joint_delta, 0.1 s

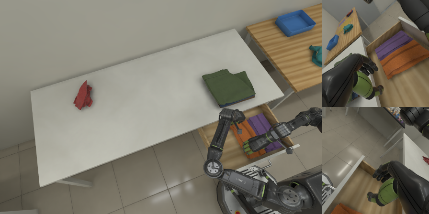R joints 67 10 -75 113 70 -70 5, 292 133 902, -2 1 -100, -5 100 1, 41, tips 15 19 124, 21 75 125, 4 75 125, -12 76 121, -28 77 109. L joints 72 46 -70 93 104 -70 -46, 478 142 902, 0 0 -100, -5 100 0, 41, tips 15 -19 124, 21 -75 125, 4 -75 125, -12 -76 121, -28 -78 110. Torso joints 376. Base. Camera 214 702 2066, 41 -12 -90, -33 -94 -2

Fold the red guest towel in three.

R500499500497501500498501t500500500i500500500m500500500r500500500l500500500 L499500500497501500497501t500500500i500500500m500500500r500500500l500500500 B505509500
